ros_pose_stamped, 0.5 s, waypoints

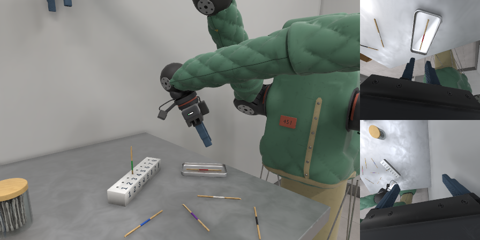R 767 -548 501, 0 0 -100, 0 -100 0, 110. L 536 -145 103, -29 36 -89, -77 -63 -1, 27. Camera 1103 280 345, -70 -67 -25, -69 72 0
right_pose: {position: {x: 0.7668, y: -0.5484, z: 0.5012}, orientation: {x: -1.000, y: 0.000, z: 0.001, w: 0.001}}
right_gripper: {position: 0.1100}
left_pose: {position: {x: 0.5356, y: -0.1446, z: 0.1026}, orientation: {x: -0.878, y: 0.416, z: 0.213, w: 0.104}}
left_gripper: {position: 0.0275}

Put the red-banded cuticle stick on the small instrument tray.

right_pose: {position: {x: 0.7677, y: -0.5488, z: 0.5004}, orientation: {x: -1.000, y: 0.000, z: 0.001, w: 0.000}}
left_pose: {position: {x: 0.5294, y: -0.1402, z: 0.1413}, orientation: {x: -0.888, y: 0.421, z: 0.167, w: 0.081}}
left_gripper: {position: 0.0398}
